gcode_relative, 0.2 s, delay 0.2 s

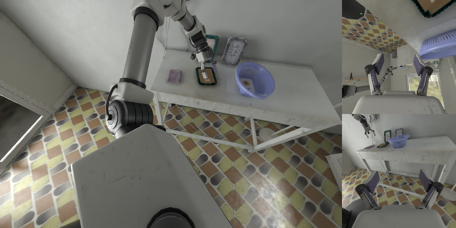R 636 -369 108, 35 93 -7, 93 -36 -12, 96. L 581 395 163, 14 -63 -76, 99 13 8, 74. Camera 92 57 628, 26 42 -87, 85 -53 0

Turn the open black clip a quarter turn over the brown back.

T1 G91 G1 X0.0 Y-0.4 Z0.0
T2 G91 G1 X13.5 Y8.0 Z-19.6 A14.2 B-0.8 C-8.3 S64.6
